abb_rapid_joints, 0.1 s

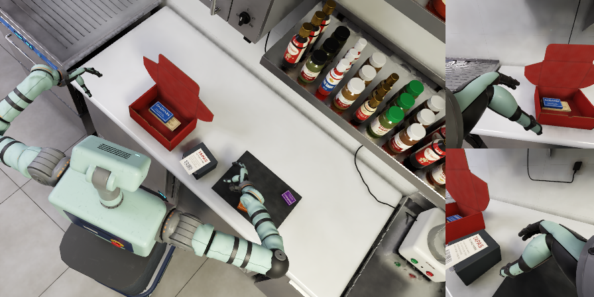R joints 7 90 -39 121 59 -7 71, 382 -291 136, 9 67 -74, 100 -8 5, 71, tips 13 -3 104, 17 81 105, 3 81 105. L joints -6 69 20 120 108 -66 63, 404 340 291, 12 -70 -70, -99 -17 0, 81, tips 13 10 103, 18 -89 104, 3 -90 105. Torso joints 355. Base. Camera -206 -268 1575, 42 3 -91, 40 -90 16
T_ROB_R: MoveAbsJ [7.4,90.1,-38.7,120.9,58.8,-6.9,71.3], vmax, fine, tool0;
T_ROB_R: g_MoveTo 70.7;
T_ROB_R: Set_thumb [12.7,-2.5,104.4];
T_ROB_R: Set_index [17.5,80.9,105.2];
T_ROB_R: Set_middle [3.2,80.6,105.2];
T_ROB_L: MoveAbsJ [-5.5,68.5,20.4,120.0,107.7,-66.3,62.9], vmax, fine, tool0;
T_ROB_L: g_MoveTo 80.6;
T_ROB_L: Set_thumb [12.7,10.4,103.3];
T_ROB_L: Set_index [17.8,-89.1,104.2];
T_ROB_L: Set_middle [3.4,-89.6,105.2];
Set_torso [354.6];
Set_base [0.0,0.0,0.0];

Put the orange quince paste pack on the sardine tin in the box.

T_ROB_R: MoveAbsJ [23.9,99.9,-65.2,116.4,44.1,13.8,78.2], vmax, fine, tool0;
T_ROB_R: Set_thumb [12.8,-3.1,104.4];
T_ROB_R: Set_index [17.4,81.1,105.1];
T_ROB_R: Set_middle [3.2,80.8,105.2];
T_ROB_L: MoveAbsJ [-5.5,68.7,20.4,120.1,107.7,-66.3,63.1], vmax, fine, tool0;
T_ROB_L: Set_thumb [12.7,10.2,103.3];
T_ROB_L: Set_index [17.8,-89.0,104.3];
T_ROB_L: Set_middle [3.4,-89.4,105.3];
Set_torso [353.7];
Set_base [0.1,0.0,0.0];
